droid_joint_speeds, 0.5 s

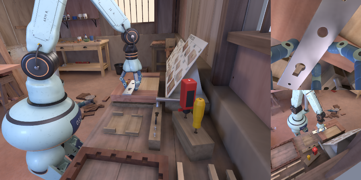R joints -9 12 125 -3 35 27, 365 58 109, 1 -1 -100, 96 -27 1, 49, tips 0 -40 147, 25 15 145, -23 15 146. Torso joints 273. Base. Camera 333 -657 417, 5 91 -42, 100 -8 -6

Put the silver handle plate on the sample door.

[-0.39, 0.11, -0.14, -0.08, 0.05, 0.44, 0.76, 0.000, 0.000, 0.000, 0.000, 0.000, 0.000, -0.002, 0.000, 0.000, 0.000, 0.000, 0.000, 0.000]
